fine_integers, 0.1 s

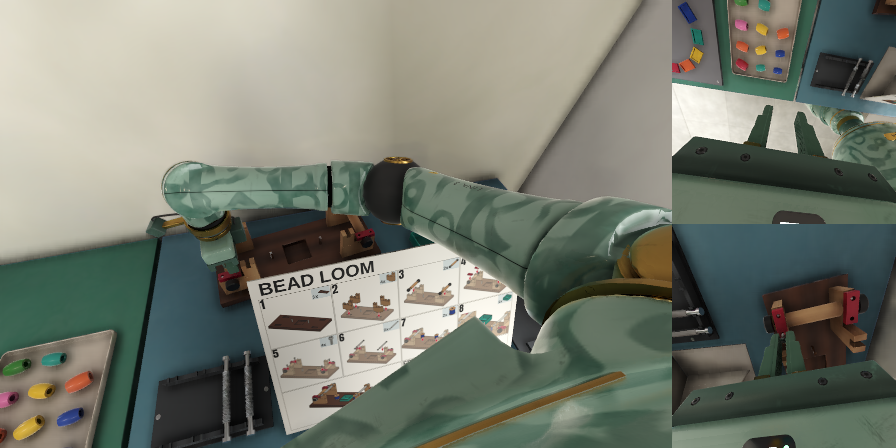R 479 -21 105, 1 0 -100, 98 -18 1, 8. L 342 312 310, -7 0 -100, -35 -94 2, 32. Base. Head -31 50. Camera 105 -39 610, 55 -32 -77, -51 -86 0
47904,-2103,10541,24017,20085,129,789,34238,31164,30983,30813,-5569,-1096,3155,0,0,0,-5354,8808

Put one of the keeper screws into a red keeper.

47895,-2175,9995,24021,20080,140,28,34245,31165,30983,30815,-5571,-1095,3155,-3,0,1,-5370,8793
